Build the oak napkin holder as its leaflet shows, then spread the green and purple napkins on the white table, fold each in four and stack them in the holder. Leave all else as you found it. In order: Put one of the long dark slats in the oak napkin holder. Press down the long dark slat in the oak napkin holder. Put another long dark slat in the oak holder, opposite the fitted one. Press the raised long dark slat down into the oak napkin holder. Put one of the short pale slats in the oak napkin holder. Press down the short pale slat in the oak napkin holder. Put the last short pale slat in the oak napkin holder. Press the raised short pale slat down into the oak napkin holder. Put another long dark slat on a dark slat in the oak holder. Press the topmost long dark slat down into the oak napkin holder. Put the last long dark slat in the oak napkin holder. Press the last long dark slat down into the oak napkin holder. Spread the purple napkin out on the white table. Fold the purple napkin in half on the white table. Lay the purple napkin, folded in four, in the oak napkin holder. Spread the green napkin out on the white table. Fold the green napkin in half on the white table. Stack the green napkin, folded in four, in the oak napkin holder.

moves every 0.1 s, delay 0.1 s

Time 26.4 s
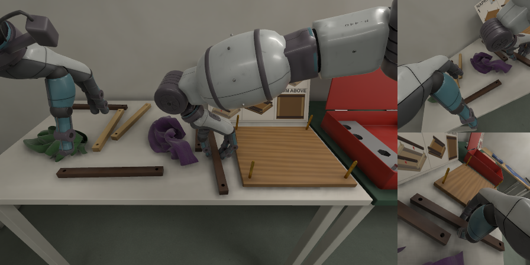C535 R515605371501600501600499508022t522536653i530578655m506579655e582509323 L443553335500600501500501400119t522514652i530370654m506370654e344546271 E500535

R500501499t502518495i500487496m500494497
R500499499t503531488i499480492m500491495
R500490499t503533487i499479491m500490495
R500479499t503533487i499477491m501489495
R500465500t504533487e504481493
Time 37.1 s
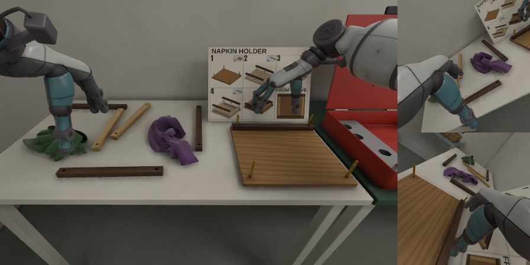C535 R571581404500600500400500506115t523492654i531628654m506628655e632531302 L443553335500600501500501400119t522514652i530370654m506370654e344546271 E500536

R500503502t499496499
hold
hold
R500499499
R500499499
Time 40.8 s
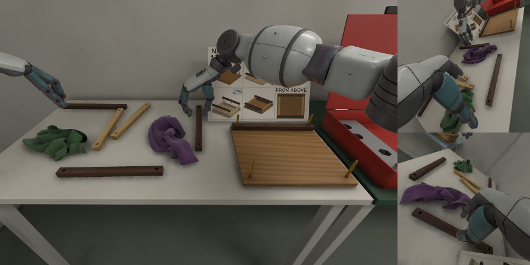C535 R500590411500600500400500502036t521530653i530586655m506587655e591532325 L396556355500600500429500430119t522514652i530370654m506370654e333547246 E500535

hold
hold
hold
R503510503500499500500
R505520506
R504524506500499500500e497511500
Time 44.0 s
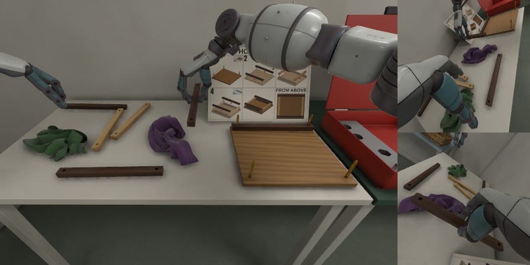C535 R496576411500600500400500508018t521539653i529577654m505578654e590524324 L396557355500600500429500430119t522514652i530370654m506370654e333547246 E500535

R478495474500518501500t502522493m501492497
R498497474500518501500t502521493i500485495
R516499473500518501500t502520494
R532499473500518501500e543472472
R541499473500518501500t502520494e544471468
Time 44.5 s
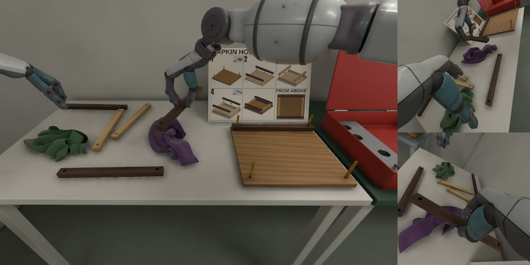C535 R491573395501600500410500544018t521539653i530577655m506578655e606508314 L396557355500600500429500430119t522514652i530370654m506370654e333547246 E500535

R544499473500518500500i499486496m500493497e543475466
R544499472500518500500e543487467
R544500472499518500500e545506470
R545500473499518500500e544513470
R545501474499518500500t502518495i500487496e541516470
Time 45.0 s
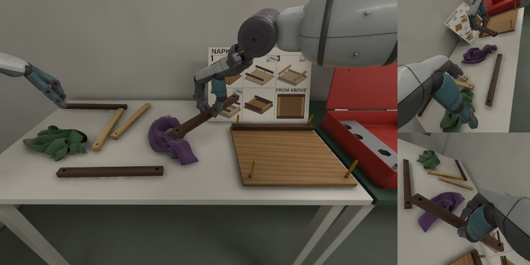C535 R512573381500600501428499569018t521538653i529577655m506577654e625502300 L396557355500600500429500430119t522514652i530370654m506370654e333547246 E500535

R544500474499518500500e539515468
R544499473499518499500t502517495i500488496m501494498e537519468
R544499473499518499500e534521468
R545501474499519499500t501516495i500489496e531515466
R545501473499519499500t501517495e528516466
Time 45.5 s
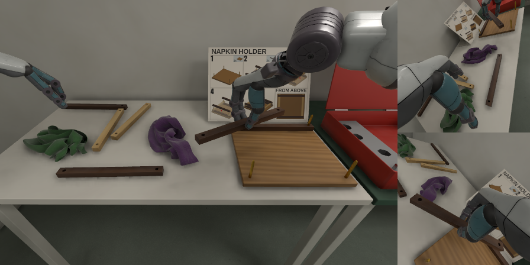C535 R539573365499600500458499591018t521538653i530577655m506578655e650513278 L396557355500600500429500430119t522514652i530370654m506370654e333547246 E500535

R545500473499518499500m500494498e527519465
R545500473499518499500t502520494i499487496m500493497e524515464
R544500474499518499500t502521493i499486495e522511463
R541501475499517499500e519511465
R532504480499513499500e514508472
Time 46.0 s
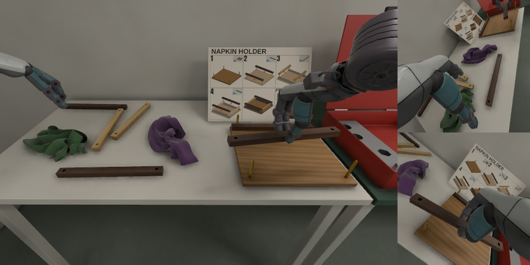C535 R560573352499600501488499599018t521538653i529577654m506577654e661520261 L396557355500600500429500430119t522514652i530370654m506370654e333547246 E500535

R522506487499509499500t502522493i500485495e508508483
R511505495t502523493m500492497e504504492
hold
hold
R500500500
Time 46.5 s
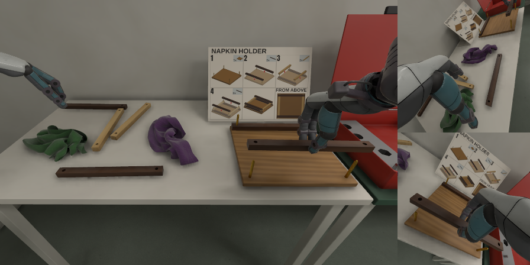C535 R571574345500600500502500600018t521538653i530577654m506577654e665524252 L396556355500600500429500430119t522514652i530370654m506370654e333547246 E500535

R500502499t502521493m501493497
R501510495500499500500
R502518492500498500500
R502519493
R500516497
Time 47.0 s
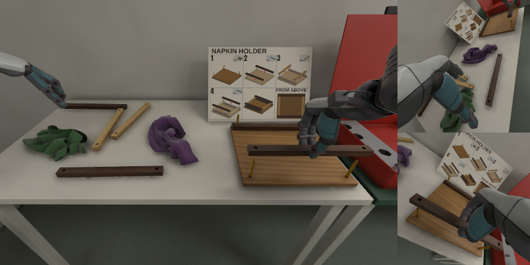C535 R571579344500600500501500600018t521538653i530577654m506577654e666526250 L396556355500600500429500430119t522514652i530370654m506370654e333547246 E500535

R500514500
R500513500
R500512500
R500512500
R500508500t503522493
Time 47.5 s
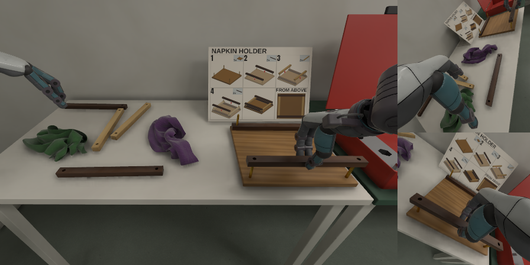C535 R571586343500600500501500600018t521538653i530577654m506578654e667529250 L396556355500600500429500430119t522514652i530370654m506370654e333547246 E500535

hold
Rt503523492i500484494m500492497
Rt503524492
Rt502518495i499488496m500494498
Rt500506498i499496499m500498499
R500500500t500499500i499500500m501500500
R500495499i500501500m500501500
R500489499500499500500t500499500m500501500e500495498 L500500500
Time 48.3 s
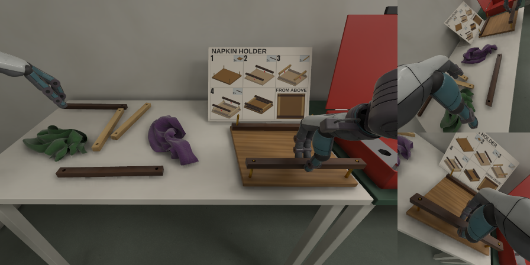C535 R571588343500600500501500600020t521537653i530578655m506578654e667529250 L396556355500600500429500430119t522514652i530370654m506370654e333547246 E500535

R500485500500495500500i500501500e501493495
R500485500500490500500t500497500i500502500m500503500
R501492500500486500500t500493500i500507500m500507500
R501498501500483500500t500490500i500510500m500510500
R500501501500481500500t500489500i500512500m500511500
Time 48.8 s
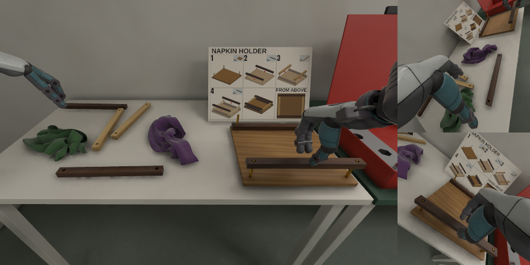C535 R571582343500600500487500599027t521534653i530581655m506582655e668528247 L396556355500600500429500430119t522514652i530370654m506370654e333547246 E500535

R500500501500481500500t500488500i500512500m500511500
R500500500500481501500t500488500i500511500m500511500
R500500500500482501500t500488500i500511500m500511500
R500500501499482500500t500488500i500511500m500511500
R500500501499481500500t500488500i500511500m500511500
